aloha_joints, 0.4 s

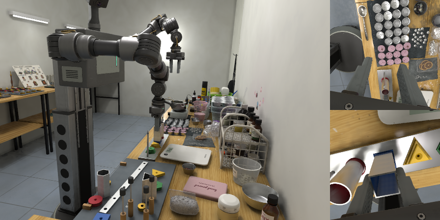R joints 92 -4 -116 100 -64 -2 6, 423 1 95, 0 0 -100, 12 -99 0, 34. L joints 146 49 -131 129 -72 29 -118, 399 351 370, 0 0 -100, 98 -18 0, 40. Torso joints 758. Base. Camera 803 -1037 461, -31 92 -24, 95 32 4
[2.547, 0.853, -2.288, 2.253, -1.263, 0.509, -2.067, 0.36, 1.607, -0.063, -2.022, 1.749, -1.118, -0.043, 0.104, 0.31, 0.758, 0.000, 0.000, 0.000]

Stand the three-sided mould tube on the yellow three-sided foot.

[2.547, 0.853, -2.287, 2.254, -1.263, 0.509, -2.067, 0.36, 1.616, -0.061, -2.015, 1.756, -1.124, -0.036, 0.108, 0.40, 0.758, 0.000, 0.000, 0.000]
